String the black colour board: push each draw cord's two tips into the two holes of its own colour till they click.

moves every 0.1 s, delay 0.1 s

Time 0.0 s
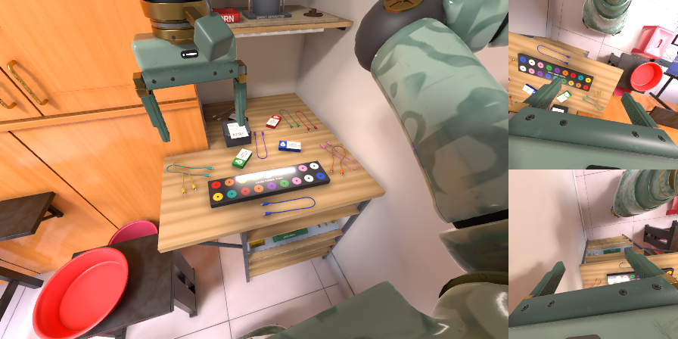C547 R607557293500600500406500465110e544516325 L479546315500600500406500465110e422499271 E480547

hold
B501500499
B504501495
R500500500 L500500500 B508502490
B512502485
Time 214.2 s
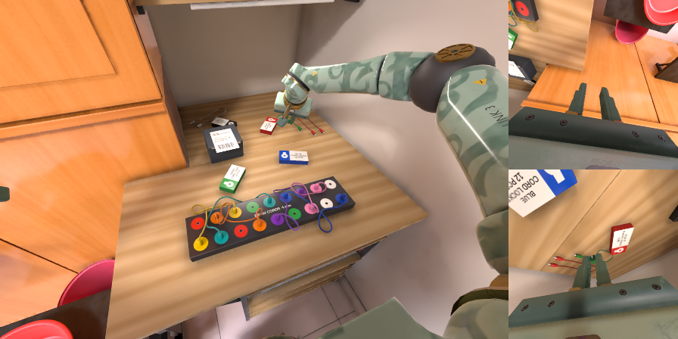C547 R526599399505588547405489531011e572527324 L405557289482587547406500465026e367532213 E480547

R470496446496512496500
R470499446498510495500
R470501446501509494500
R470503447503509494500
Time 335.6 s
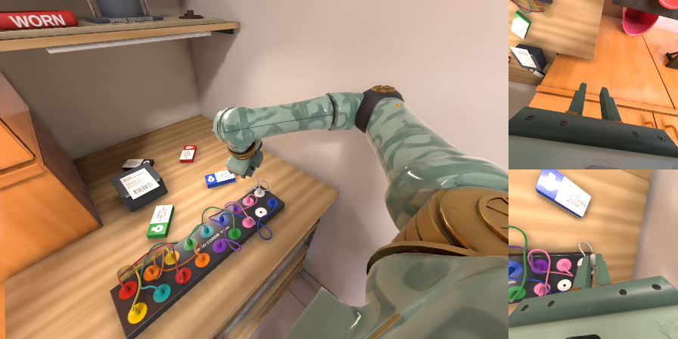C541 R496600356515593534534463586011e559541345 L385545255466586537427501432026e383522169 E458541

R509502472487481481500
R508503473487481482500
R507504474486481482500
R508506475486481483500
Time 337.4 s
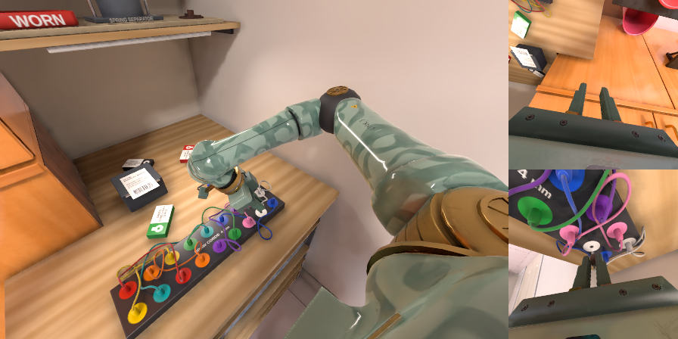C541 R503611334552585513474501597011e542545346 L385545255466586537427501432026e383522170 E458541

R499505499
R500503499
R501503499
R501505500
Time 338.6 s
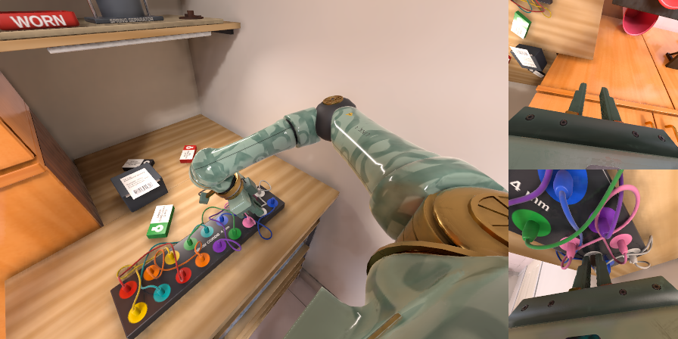C541 R503616335552585512474502596011e542548346 L385545255466586537427501432026e383522170 E458541

R501502500500500500500
R501500500
R500498499
hold
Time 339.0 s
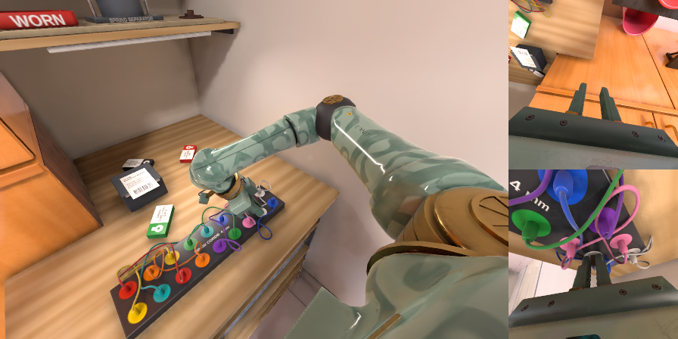C541 R503615334552585512474503596011e542548346 L385545255466586537427501432026e383522169 E458541

hold
hold
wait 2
R500498500500500500511
hold
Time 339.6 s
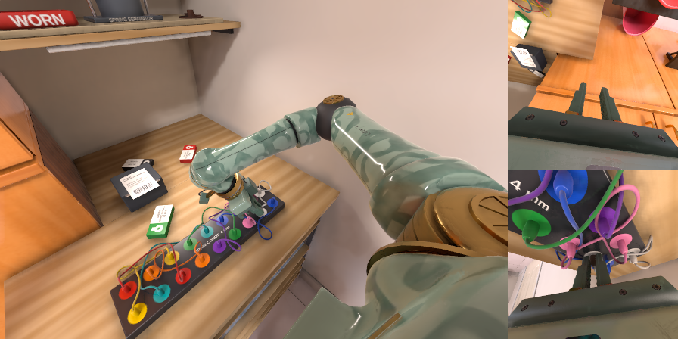C541 R503615334552585512474502596011e542548345 L385545255466586537427501432026e383522169 E458541

hold
hold
R498494498500500500504
R492483496
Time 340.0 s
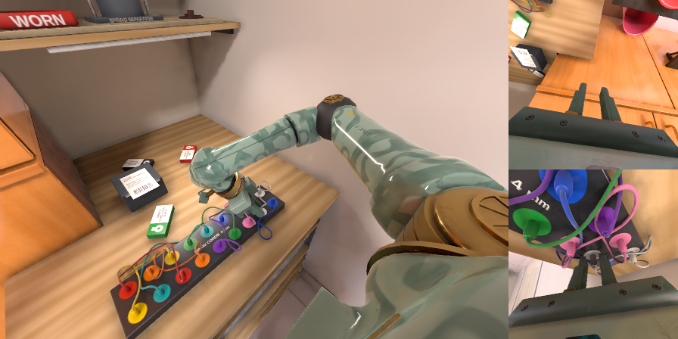C541 R503615334552585512474503596026e541547346 L385545255466586537427501432026e383522169 E458541

R492470493500500500519
R497460489
R506454486e501456497
R512453484e507453495
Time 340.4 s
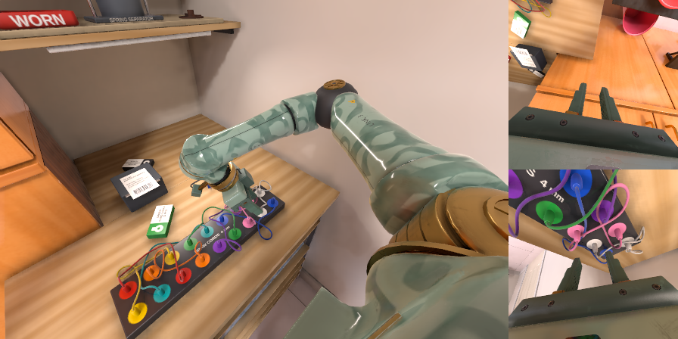C541 R501601331551585512473502596045e540534345 L385545255466586537427501432026e384521169 E458541

R514454484e510455493
R514459484e510458491 Le500501501
R512465487
R510469489
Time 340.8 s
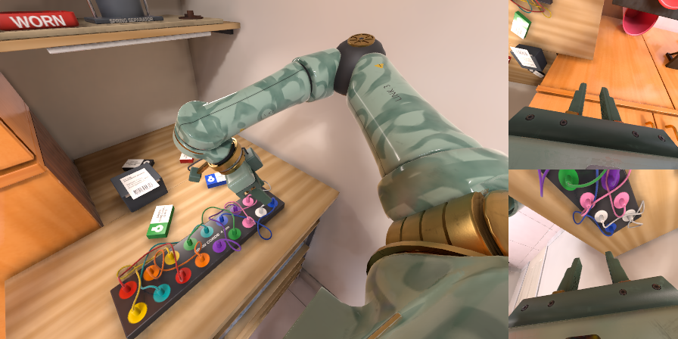C541 R506583325551585513473502596045e545517342 L385545255466587537427501432026e383522169 E458541

R507479492e506480493
R504490496e501488495
hold
R500500500
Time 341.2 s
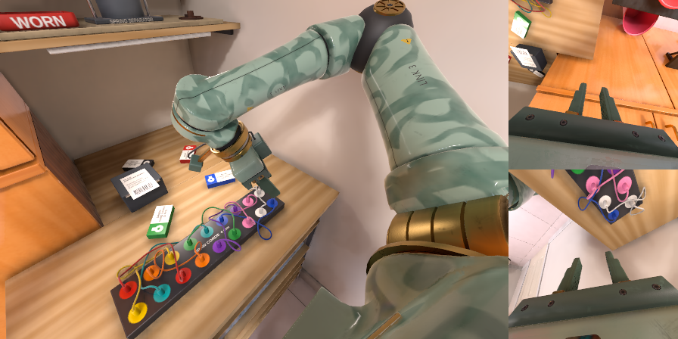C541 R509576322552585512473502596045e546511340 L385545255466586537427501432026e383522170 E458541

hold
hold
hold
hold
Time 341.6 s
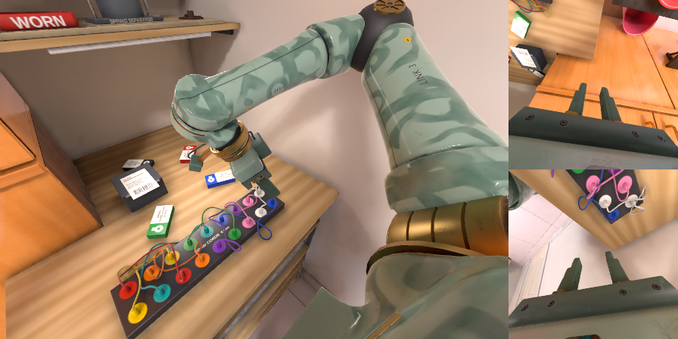C541 R508577322552585512473502596045e546511340 L385545255466586537427501432026e383522170 E458541

hold
hold
hold
hold
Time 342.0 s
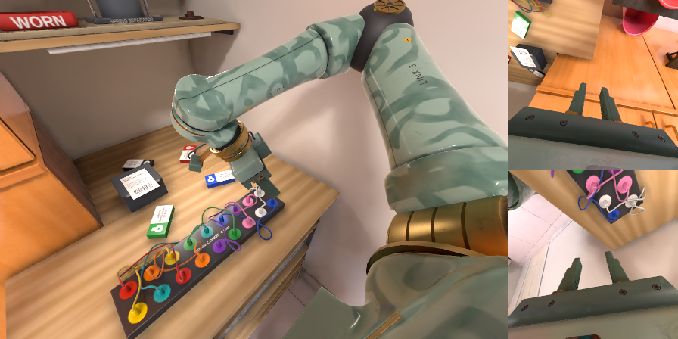C541 R508577322552585512473502596045e546511340 L385545255466586537427501432026e383522170 E458541

hold
hold
hold
hold
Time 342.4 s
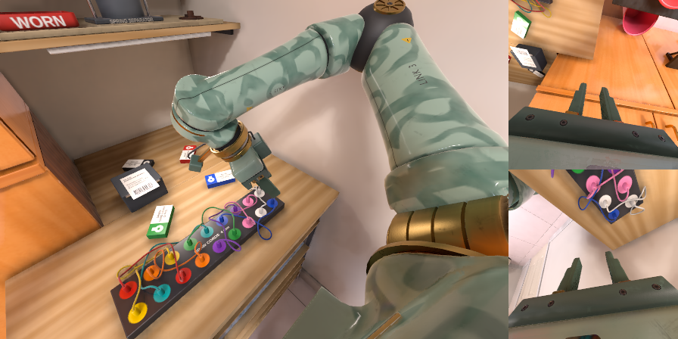C541 R508577322552585512473502596045e546511340 L385545255466586537427501432026e383522170 E458541

done
